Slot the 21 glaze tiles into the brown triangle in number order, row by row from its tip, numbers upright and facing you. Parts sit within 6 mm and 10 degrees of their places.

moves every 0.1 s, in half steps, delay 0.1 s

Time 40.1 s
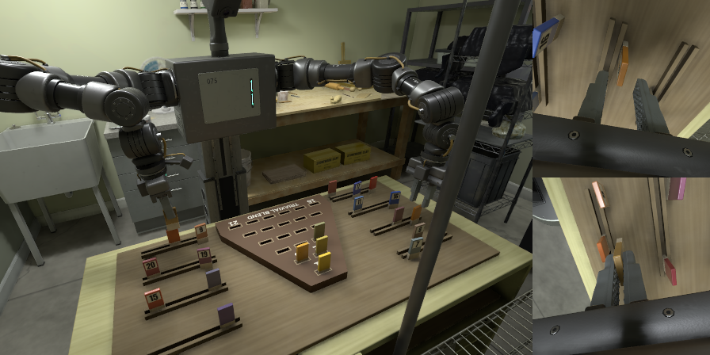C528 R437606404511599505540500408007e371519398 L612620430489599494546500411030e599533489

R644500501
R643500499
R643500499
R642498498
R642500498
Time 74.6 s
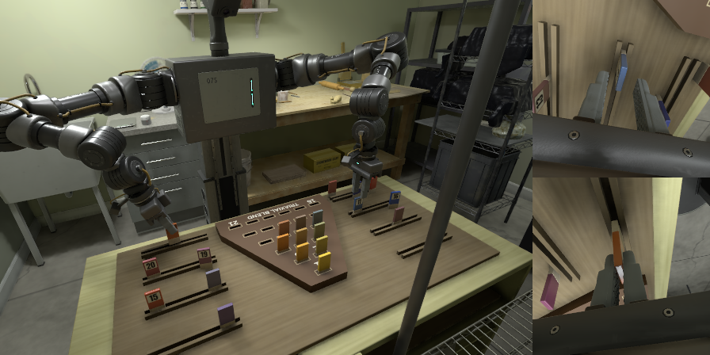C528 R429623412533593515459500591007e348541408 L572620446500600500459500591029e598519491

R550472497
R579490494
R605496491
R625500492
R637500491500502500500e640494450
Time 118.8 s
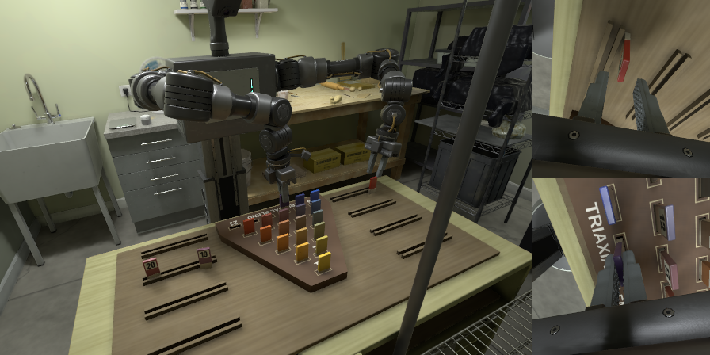C528 R511621443511599504540500408007e457530407 L594619479480597487554500416029e615532545

R499502499 L500500500
R499504499
R500510500501500501500
R500514500
R500518500
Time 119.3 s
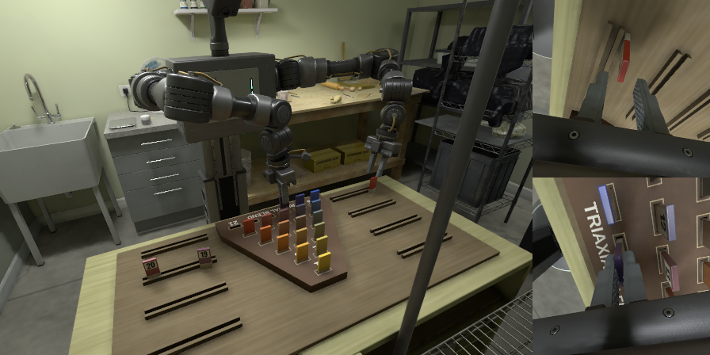C528 R511622443511599505540500408007e457531407 L594619479480597487554500416029e615532545

R497518500
R499514501
R500510500500500500516
hold
R500504500
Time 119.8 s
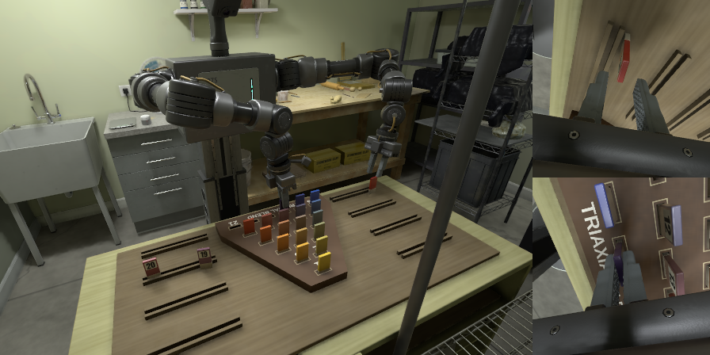C528 R511626443511599505540501408008e457534407 L594619479480597487554500416029e615532546

hold
R500500500
R500488500
R497476500
R496456498
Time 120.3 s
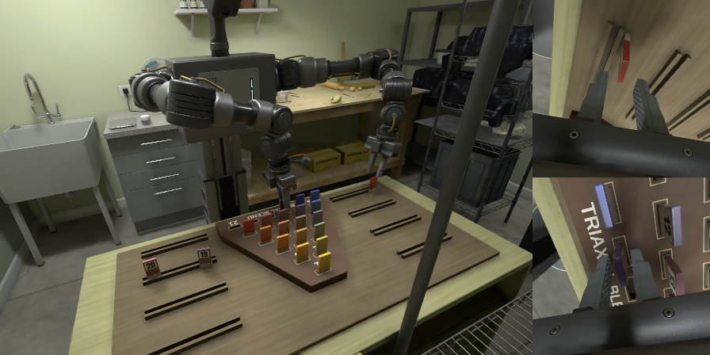C528 R511625443511599505540501408023e457534408 L595619479480597487554500416029e615532546

R492444494
R482446481500502500500
R465460467499504501500
R443480446500508503500
R425492427500508506500
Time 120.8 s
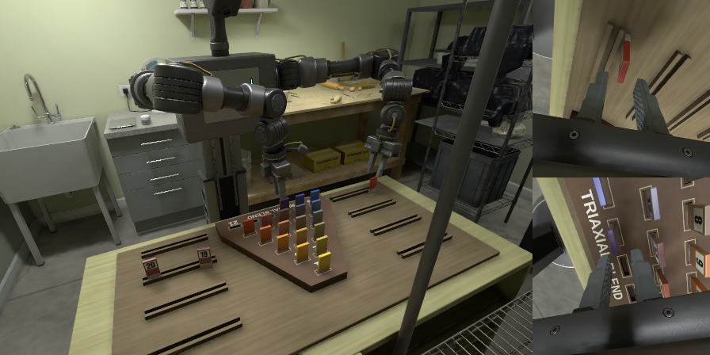C528 R507614438510599504538500408023e452526405 L595619479480597487554500416029e615532545

R408500411500510506500e404488456
R401500404498510507507
R395500401498512507500
R394500400498512507500
R394500400497512506500
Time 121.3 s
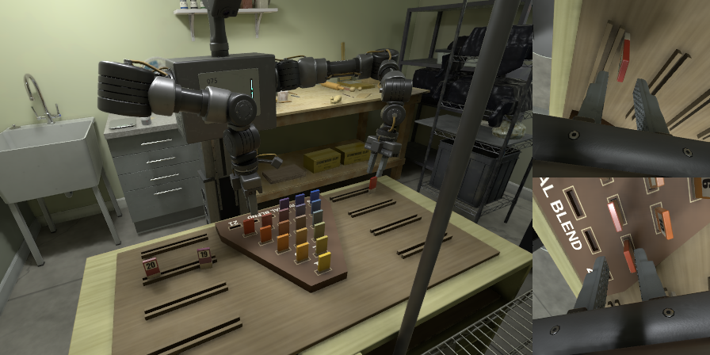C528 R484614417506600503530501405030e429523396 L594619479480597487554500416029e615532546

R398500401496512507500
R403502407496512507500e412492492
R413504417497510506500e422494497
R431516433498508504500
R448526451498506504500
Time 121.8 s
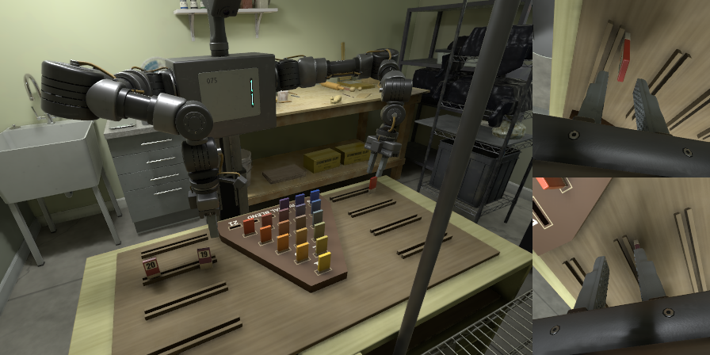C528 R460614395502600500521500402030e405522392 L594619479480597487554500416029e615532546

R471530472
R486524485
R497514497
hold
hold
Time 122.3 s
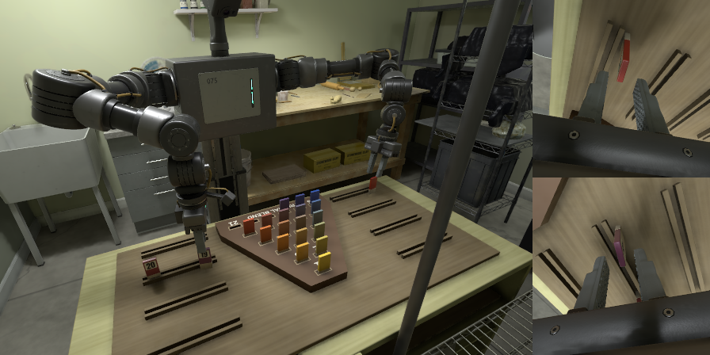C528 R455620389500600500519500402030e399526392 L594619479480597487554500416029e615532546

R500500500
hold
R500502500
R500506500
R501512501500498500500
R501522501500496500500
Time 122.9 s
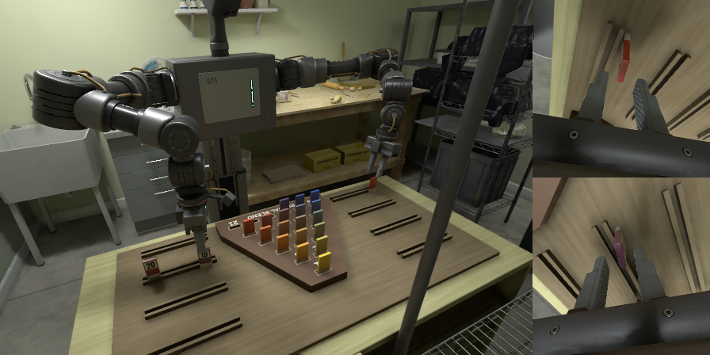C528 R455621389500600500519500402030e400526392 L594619479480597487554500416029e615532546

R501528501
R500532500
R500528500
R500520500
R500510500500500500477
